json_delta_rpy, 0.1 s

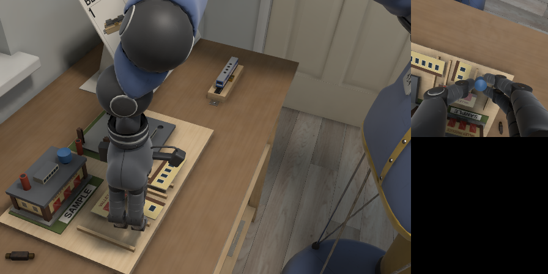R 677 216 72, 0 -1 -100, 6 100 -1, 15, tips 0 -20 176, 15 18 178, -15 17 178. Camera 562 670 667, 0 -74 -67, -100 -6 6

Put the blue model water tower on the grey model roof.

{"arm": {"position": {"x": 0.1, "y": 0.1, "z": 0.9}, "grip": 0.00}}
